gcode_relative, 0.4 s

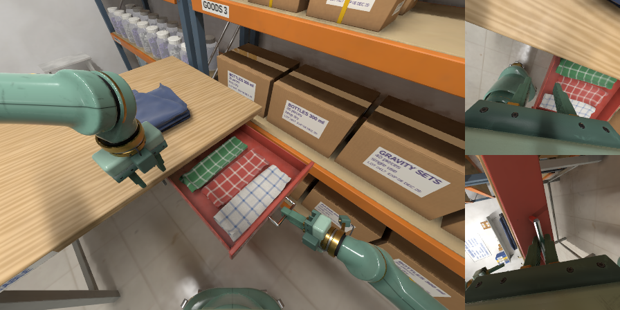R 377 -164 722, 65 66 -37, -26 -27 -93, 10. L 405 190 902, 7 5 -100, 78 -63 3, 45. Base. Head 0 52. Camera 191 0 1250, 61 0 -79, 0 -100 0

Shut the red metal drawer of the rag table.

T1 G91 G1 X38.5 Y37.6 Z-0.1 A0.3 B0.0 C0.1 S7.2
